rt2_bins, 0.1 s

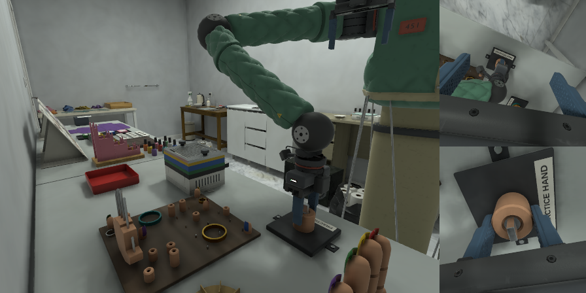R 649 -152 849, 0 0 -100, -98 19 0, 49. L 441 -134 1261, 0 0 -100, 0 100 0, 110. Base. Camera 1161 31 1167, -72 -64 -27, -66 75 -2

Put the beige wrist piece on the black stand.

0 128 128 127 128 129 128 84 128 128 128 128 128 128 0 128 128 128
